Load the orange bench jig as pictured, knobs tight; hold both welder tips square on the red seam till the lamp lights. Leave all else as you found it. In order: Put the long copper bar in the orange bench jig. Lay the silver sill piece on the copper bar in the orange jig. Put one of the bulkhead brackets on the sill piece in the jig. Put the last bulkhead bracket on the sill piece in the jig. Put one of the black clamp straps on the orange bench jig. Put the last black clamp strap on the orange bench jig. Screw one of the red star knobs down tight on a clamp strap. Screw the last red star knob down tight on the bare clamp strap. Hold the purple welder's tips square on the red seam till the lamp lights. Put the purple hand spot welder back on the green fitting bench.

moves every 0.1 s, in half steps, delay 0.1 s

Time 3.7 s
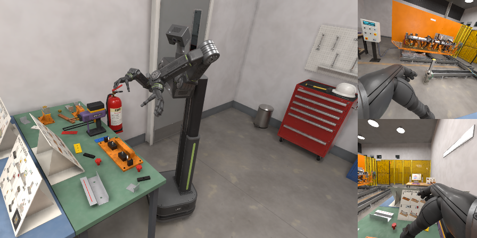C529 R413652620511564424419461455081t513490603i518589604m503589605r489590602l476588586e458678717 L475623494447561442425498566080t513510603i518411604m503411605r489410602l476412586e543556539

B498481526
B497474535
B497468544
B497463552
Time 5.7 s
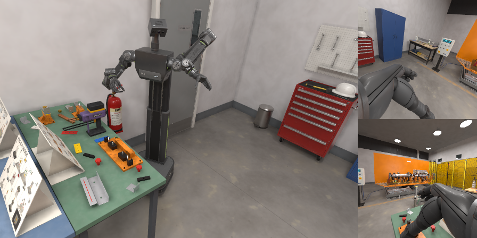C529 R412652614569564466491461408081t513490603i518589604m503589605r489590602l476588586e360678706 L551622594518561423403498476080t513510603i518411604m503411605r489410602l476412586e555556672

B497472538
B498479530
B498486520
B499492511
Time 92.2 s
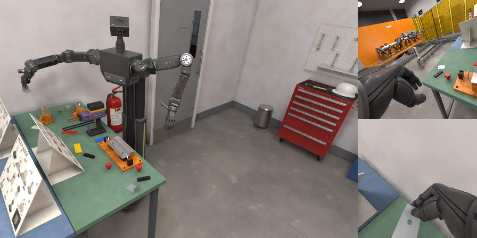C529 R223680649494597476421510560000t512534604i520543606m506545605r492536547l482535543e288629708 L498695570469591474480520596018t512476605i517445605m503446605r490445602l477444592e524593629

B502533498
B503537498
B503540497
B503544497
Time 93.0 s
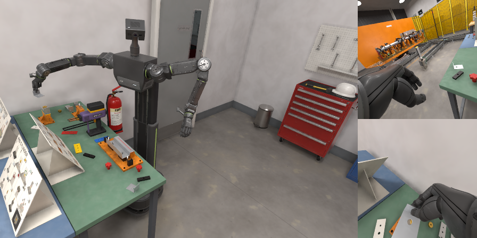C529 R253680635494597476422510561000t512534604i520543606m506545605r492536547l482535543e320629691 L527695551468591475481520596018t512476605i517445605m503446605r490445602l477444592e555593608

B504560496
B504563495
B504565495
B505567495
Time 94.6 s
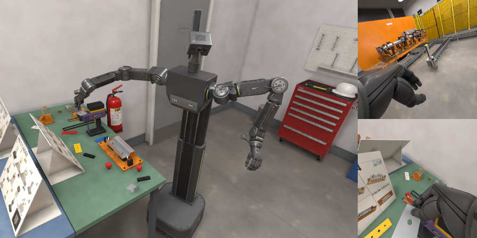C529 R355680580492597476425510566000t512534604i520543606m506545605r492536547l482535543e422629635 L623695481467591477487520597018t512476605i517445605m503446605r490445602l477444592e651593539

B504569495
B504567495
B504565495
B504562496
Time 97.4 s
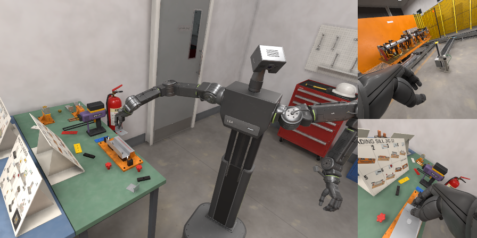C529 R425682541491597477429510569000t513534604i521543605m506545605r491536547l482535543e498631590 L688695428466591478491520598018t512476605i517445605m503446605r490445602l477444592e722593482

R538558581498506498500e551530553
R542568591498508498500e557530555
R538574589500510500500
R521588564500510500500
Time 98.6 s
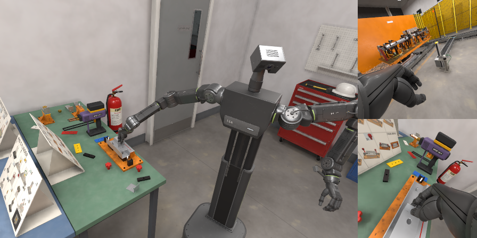C529 R424723553491597476439513578000t513534604i521543605m506545605r491536547l482535542e501648584 L688695428466591478491520598018t512476605i517445605m503446605r490445602l477444592e722593482

R500510498
hold
hold
hold
hold
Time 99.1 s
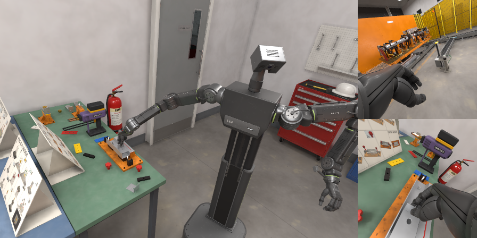C529 R424724552490597476439513578000t513534604i521543605m506545605r491536547l482535542e501650583 L688695428466591478491520598018t512476605i517445605m503446605r490445602l477444592e722593482

hold
hold
R502496502
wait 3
R500500500
R502504498500500502500
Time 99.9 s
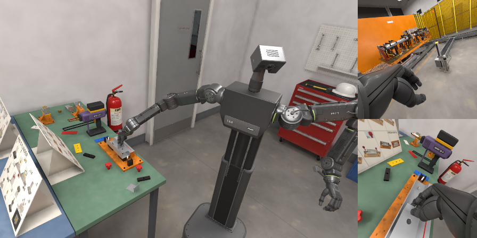C529 R424723553490597476439513578000t513534604i521543605m506545605r491536547l482535542e501650583 L688695428466591478491520598018t512476605i517445605m503446605r490445602l477444592e722593482

R502508494502500504500
R504510492504500506500
R502510494
R502512498504500504500
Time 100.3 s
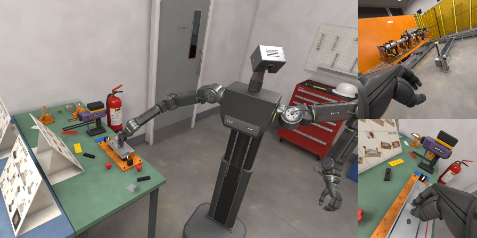C529 R424725552488597478438510578000t513534604i521543605m506545605r491536547l482535542e502651582 L688695428466591478491520598018t512476605i517445605m503446605r490445602l477444592e722593482

R502512498
R502512498
R502512498
R502514500
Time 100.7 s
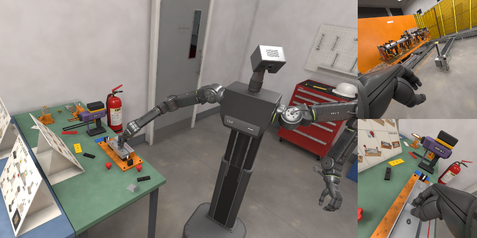C529 R424727551487597479438509578000t513534604i521543605m506545605r491536547l482535542e502653581 L688695428466591478491520598018t512476605i517445605m503446605r490445602l477444592e722593482

R502514500
R502512500
R500512500
R500512502
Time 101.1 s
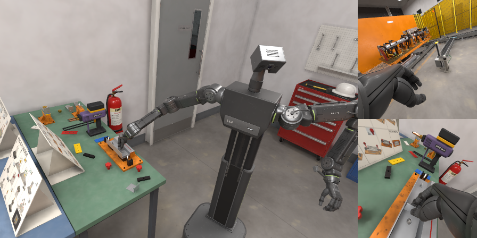C529 R424730551487597479438509578000t513534604i521543605m506545605r491536547l482535542e503655580 L688695428466591478491520598018t512476605i517445605m503446605r490445602l477444592e722593482

R500514502
R502512500
hold
hold
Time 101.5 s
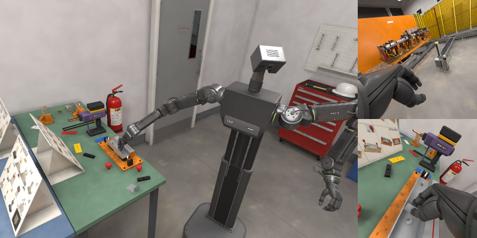C529 R424732551487597479438509578000t513534604i521543605m506545605r491536547l482535542e503656579 L688695428466591478491520598018t512476605i517445605m503446605r490445602l477444592e722593482

hold
R500502500t502515494i498494498
Rt501507498i499497499m499497499
Rt500499500i500500499m500501500
Ri500501500
Rt500498500i500502500m500502500
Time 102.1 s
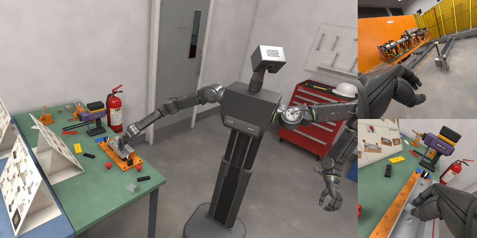C529 R424732551487597479438509578000t513533604i521544605m506545605r491536547l482535542e503656578 L688695428466591478491520598018t512476605i517445605m503446605r490445602l477444592e722593482

Rt500498500i500502500m500502500
Rt500497500i500503500m500503500
Rt500495500i500507500m500505500r500500501l500499501
Rt500496500i499506500r500498505l501498505
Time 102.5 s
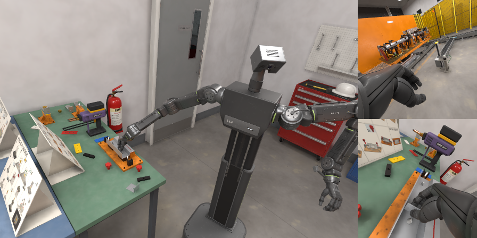C529 R424732551487597479438509578005t513530604i521547605m506548605r491536547l482535543e503656578 L688695428466591478491520598018t512476605i517445605m503446605r490445602l477444592e722593482

Rr500499504l500499503
Rr500498506l501499505
Rm500501500
Rr500499504l501499503
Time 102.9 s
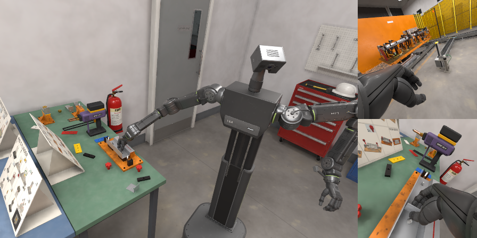C529 R424732551487597479438509578012t513527604i520552605m506552605r491534553l482533548e503656578 L688695428466591478491520598018t512476605i517445605m503446605r490445602l477444592e722593482

R500484500
R500460500i500501500l500500501
R510440486502492504500t500499500m500501500l500500501
R527434461504482510500
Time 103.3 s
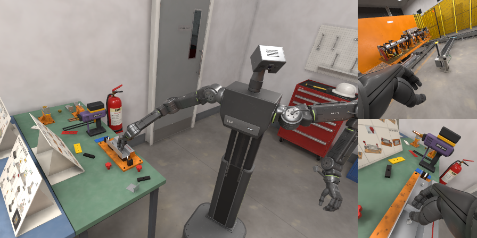C529 R424728551486597479438508578013t513527604i520552605m506552605r491534555l482533549e502653581 L688695428466591478491520598018t512476605i517445605m503446605r490445602l477444592e722593482

R548444429506468518500t499498500i500501500m500502500e499460538
R564458403507458524500m500501500e503476526
R574470388509452528500t500498500i500502500m500502500e506494514
R577476380509448532500t500499500i500501500m499500500e508512502
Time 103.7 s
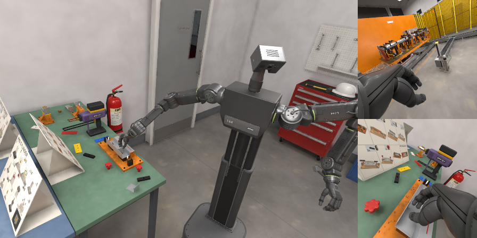C529 R432719539479596480424498565016t512525604i520553605m506554605r491534555l482533550e503648586 L688695428466591478491520598018t512476605i517445605m503446605r490445602l477444592e722593482

R579478378509448532500t500498500i500502500m500502500
R579480378507448532500t500499500i500501500m500501500
R579488380501456528500t500498500i500502500m500502500
R577502380493466524500t500499500
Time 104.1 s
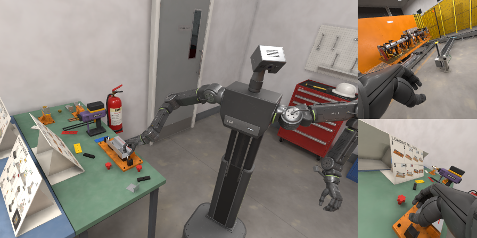C529 R446715516467591477410477537020t512523604i520555605m505556605r491534555l482533550e505654584 L688695428466591478491520598018t512476605i517445605m503446605r490445602l477444592e722593482

R576522386490484514500e535582445
R578544392490504506500e544596419
R578560402496522498500e570614397
R574566412500534492500e625640373
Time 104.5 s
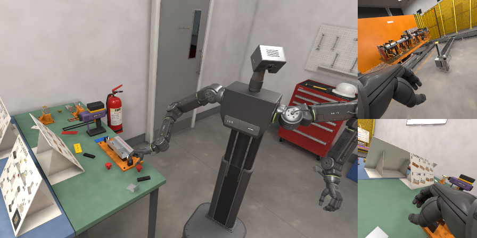C529 R458720499462588471410473534021t512523604i520556605m505557605r491534555l482533550e513670572 L688695428466591478491520598018t512476605i517445605m503446605r490445602l477444592e722593482

R563562431504536490500e649626369
R551552455506530490500e634588387
R535536475504520494500e588546422
hold
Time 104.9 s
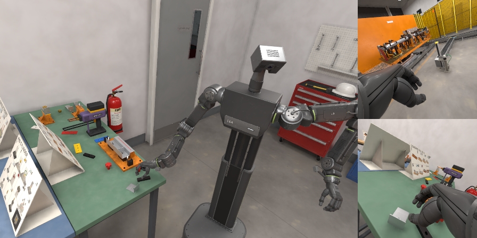C529 R468730488463591480417477550021t512523604i520556605m505557605r491534555l482533550e534687553 L689695428466591478491520598018t512476605i517445605m503446605r490445602l477444592e722593482

hold
R498502504
hold
hold
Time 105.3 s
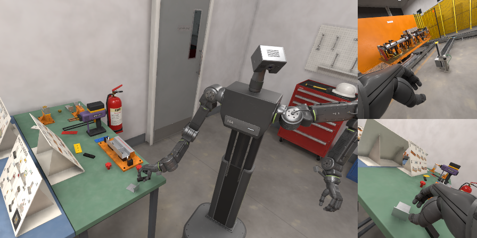C529 R469731487463591482418477553021t512523604i520556605m505557605r491534555l482533550e536688551 L688695428466591478491520598018t512476605i517445605m503446605r490445602l477444592e722593482

hold
hold
hold
hold
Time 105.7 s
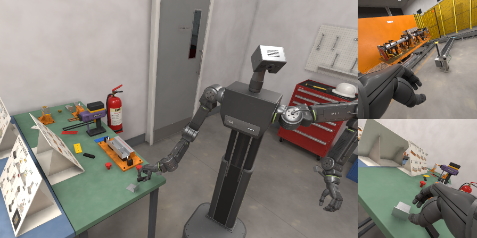C529 R469731487463591482418477553021t512523604i520556605m505557605r491534555l482533550e536688551 L689695428466591478491520598018t512476605i517445605m503446605r490445602l477444592e722593482

R482516490500504498500e509504466
R468530477500508498500e513504436
R463546469500510498500e508500422
R469552473502510500500
R478552482
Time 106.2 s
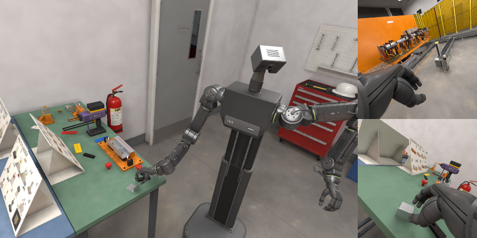C529 R465737483463591484420478556021t512523604i520556605m505557605r491534555l482533550e537688540 L689695428466591478491520598018t512476605i517445605m503446605r490445602l477444592e722593482

R488544492500504500500
R496528500
hold
hold
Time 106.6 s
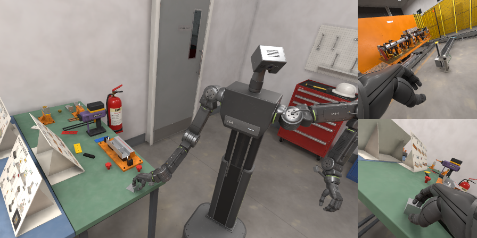C529 R463744481462591485422477558021t512523604i520556605m505557605r491534555l482533550e536687536 L689695428466591478491520598018t512476605i517445605m503446605r490445602l477444592e722593482

R500500502
Rt500505500i500495500m500495500
hold
Rt500505500i500495500
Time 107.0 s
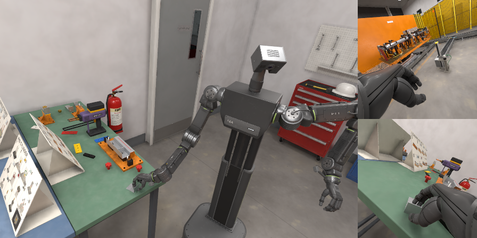C529 R463744481462591485422477558015t512526604i520553605m505553605r491534555l482533550e536687536 L689695428466591478491520598018t512476605i517445605m503446605r490445602l477444592e722593482

Rt500505500i500495500m500495500
Rt500504500i500495500m500495500
Rt500504500i500495500m500495500
Rt500504500i500494500m500495500
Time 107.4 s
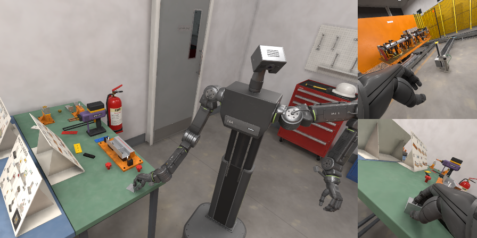C529 R463744481462591485422478558004t513531605i520547606m505548605r491534555l482533550e536687536 L689695428466591478491520598018t512476605i517445605m503446605r490445602l477444592e722593482

Rt500504500i500494500m500495500
Rt500505500m500495500
Rt500502499i499497499m500499499
Rt501508497i498496498m500497498r500500499l500500499
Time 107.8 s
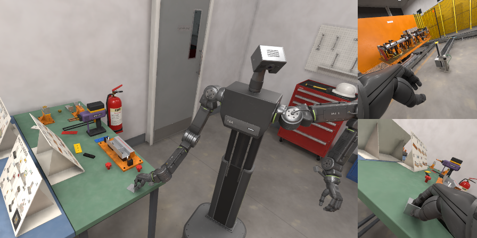C529 R463744481462591485422478558000t513532605i521544606m505545606r491534555l482533550e536687536 L689695428466591478491520598018t512476605i517445605m503446605r490445602l477444592e722593482

Rt502514494i498493497m499495496r500500497l501500498
R498490502t502516494i498493497m499493497
R498470502i498492497m499493496l501501498
R500452502r500500498l501500498
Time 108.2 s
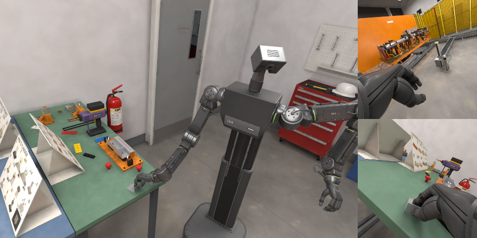C529 R463742481463591485422478558000t513534604i520544606m505545605r491534553l482533548e537688536 L688695428466591478491520598018t512476605i517445605m503446605r490445602l477444592e722593482

R500440502r500500498
R500440504r500500498l500500498
R498448504
R498464502m500494497r500500498l500500498
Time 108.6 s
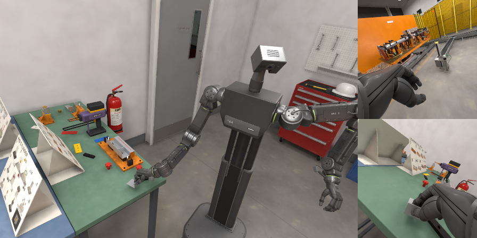C529 R463732481463591485422478558000t512534604i520544606m504544605r491534551l482533546e537688539 L689695428466591478491520598018t512476605i517445605m503446605r490445602l477444592e722593482

hold
hold
R500498502r500501498l500501499
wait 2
R497490524
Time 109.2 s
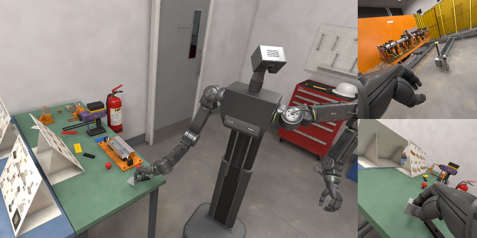C529 R463730481462591485422478558000t513534604i520544606m505544605r492534548l482534544e537688539 L689695428466591478491520598018t512476605i517445605m503446605r490445602l477444592e722593482

R495480550502502500500e517508532
R490468584502504498500e525510553
R488460606502506498500r500501499l500501499e537512557
R485454622502506498500e533508569
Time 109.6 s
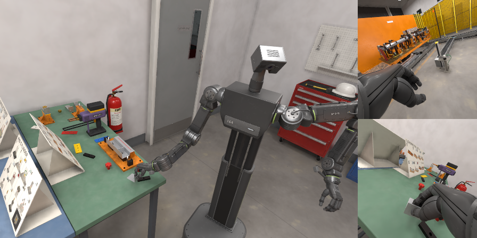C529 R461726492463592486422478559000t513534604i520544606m505544605r492535548l482534544e541690547 L688695428466591478491520598018t512476605i517445605m503446605r490445602l477444592e722593482

R485452626504506498500e535506563
R481452626504506498500e531502559
R477456626504508498500e525498555
R469462625504508498500e523498543
